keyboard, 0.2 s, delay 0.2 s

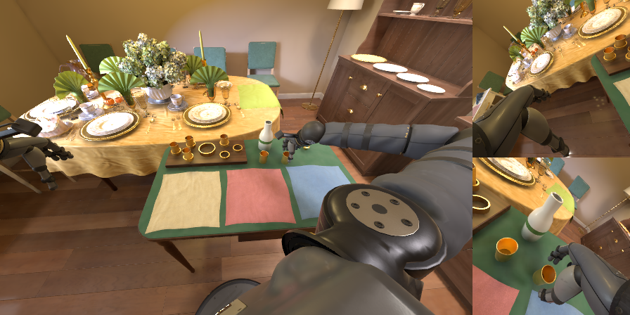R 235 497 521, 0 100 0, 3 0 100, 60, tips 15 10 125, 24 84 126, 6 85 125, -10 40 66, -22 39 60. L -489 333 286, 0 100 0, 39 0 -92, 96, tips 15 12 123, 21 -106 124, 4 -106 125, -13 -107 122, -28 -104 102. Base. Head -38 45. Camera 1356, 0 71 71, 100 0 0

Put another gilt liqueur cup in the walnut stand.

R> f2
